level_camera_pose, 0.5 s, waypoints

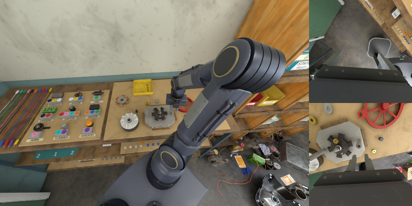R 122 587 406, 1 100 0, 100 -1 -8, 25. L -564 412 -113, 0 100 0, 73 0 68, 110. Base. Head -43 52. Camera 739, 0 79 61, 100 0 0
R530647351501600500600499492025 L359603222500600500573500568110 B500500500 E500500

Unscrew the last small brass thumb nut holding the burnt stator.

R509649364500600500597500475025
